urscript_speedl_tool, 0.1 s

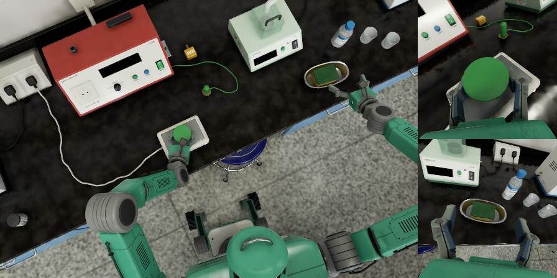R 491 1224 449, -25 56 79, 95 0 30, 105. L -114 1313 275, 6 55 84, 100 0 -7, 65. Base. Camera 1389, -1 98 19, 100 1 0

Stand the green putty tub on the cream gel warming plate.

speedl(in_tool([0.000, 0.000, 0.000, 0.00, 0.00, 0.00]), a=5) # right
rq_move(25) # right
speedl(in_tool([0.000, 0.000, 0.000, 0.00, 0.00, 0.00]), a=5) # left
rq_move(36) # left
set_base([0.000, 0.000, 0.00])
